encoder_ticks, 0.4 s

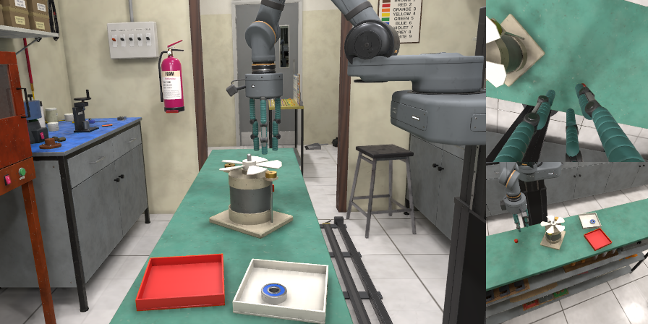R joints 18 8 26 132 -7 26 92, 456 -173 1007, 0 0 -100, 82 -57 0, 44. Torso joints 885. Base. Camera 458 898 1232, 5 -97 -24, -100 -5 -3
2258,2137,2340,3552,1971,2341,3093,44,885,0,0,2048

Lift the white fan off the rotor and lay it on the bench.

2120,2141,2247,3548,1939,2458,3309,44,885,0,0,2048
